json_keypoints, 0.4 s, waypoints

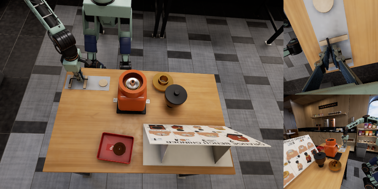R 488 -90 22, 0 0 -100, 100 0 0, 11. Base. Camera 1004 183 850, -46 6 -89, -1 100 8
{"arm": {"points": [488.2, -89.0, 142.3, 472.4, -89.6, 22.3, 503.8, -89.5, 22.3]}, "base": [0.0, 0.0, 0.000]}

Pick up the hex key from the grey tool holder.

{"arm": {"points": [488.0, -89.4, 141.5, 478.0, -90.2, 21.5, 498.0, -90.1, 21.5]}, "base": [0.1, 0.0, 0.000]}
